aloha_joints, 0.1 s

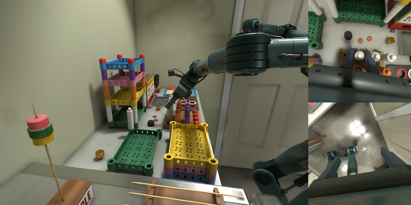R joints 111 72 -96 126 -76 98 -126, 347 -288 233, 0 0 -100, 0 -100 0, 110. L joints 88 21 -104 81 -125 66 83, 624 102 95, 56 10 -82, 18 -98 0, 31. Torso joints 343. Base. Camera 348 751 379, 45 -82 -36, -88 -48 -2
[1.541, 0.371, -1.822, 1.420, -2.187, 1.157, 1.443, 0.29, 1.943, 1.256, -1.680, 2.193, -1.334, 1.702, -2.195, 1.00, 0.343, 0.000, 0.000, 0.000]

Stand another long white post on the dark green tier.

[1.528, 0.370, -1.826, 1.415, -2.199, 1.148, 1.449, 0.00, 1.943, 1.255, -1.680, 2.193, -1.334, 1.702, -2.195, 1.00, 0.343, 0.000, 0.000, 0.000]
